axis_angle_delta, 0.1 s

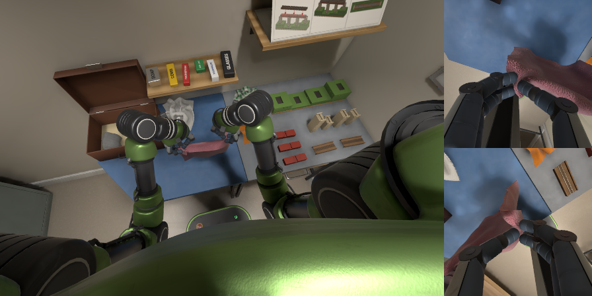R 395 -102 267, 5 0 -100, -54 -84 -3, 0, tips 0 -7 141, 12 10 145, -12 8 144. L 394 62 263, 5 1 -100, 26 -97 1, 0, tips 0 8 141, 12 -9 144, -12 -10 144. Base. Camera 91 -14 869, 40 -10 -91, -24 -97 0

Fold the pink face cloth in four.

right position: 0.0 0.0 0.0; thumb: 0.0 1.7 -0.9; index: 0.0 -1.7 -0.8; middle: 0.0 -1.5 -0.7
left position: 0.0 0.0 0.0; thumb: 0.0 -1.7 -1.0; index: 0.0 1.5 -0.7; middle: 0.0 1.5 -0.7
base: 0.0 0.0 0.0
